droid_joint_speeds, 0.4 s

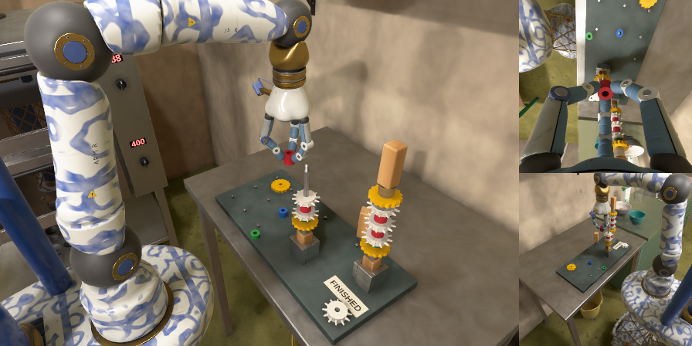R joints -22 4 -23 97 2 79 20, 444 3 278, 0 0 -100, 93 -37 0, 18, tips 0 -17 146, 14 8 146, -15 9 145. Torso joints 571. Base. Camera 94 -488 661, 40 71 -58, 85 -52 -5

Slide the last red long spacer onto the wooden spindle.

[0.20, 0.01, -0.12, -0.28, 0.02, 0.28, -0.52, 0.98, 0.000, 0.000, 0.000, 0.000, 0.000, 0.000, 0.000, 0.000, 0.000, 0.000, 0.000, 0.000, 0.000]
